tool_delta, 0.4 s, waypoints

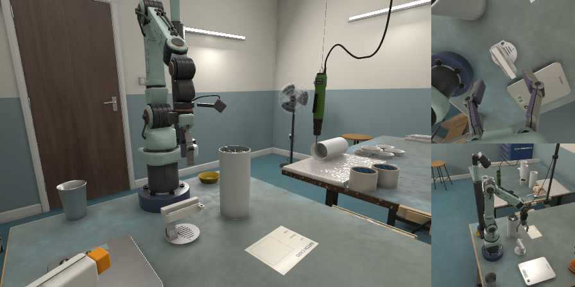R -72 154 550, 1 100 1, 33 1 -94, 59. Camera 364, 0 22 98, 100 2 0

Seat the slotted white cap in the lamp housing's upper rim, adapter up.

R475500608500499464500
